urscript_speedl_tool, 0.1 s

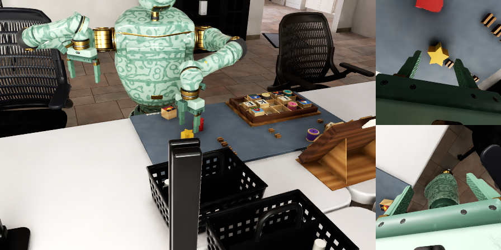R -403 487 1242, 0 100 -1, -93 0 37, 110. L 20 605 1071, 0 100 1, 68 1 -74, 68. Base. Camera 681, 1 49 87, 100 -3 0

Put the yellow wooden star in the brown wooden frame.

speedl(in_tool([0.000, 0.000, 0.000, 0.00, 0.00, 0.00]), a=5) # right
rq_move(0) # right
speedl(in_tool([0.003, -0.005, 0.030, 0.00, 0.00, 0.00]), a=5) # left
rq_move(98) # left
set_base([0.000, 0.000, 0.00])
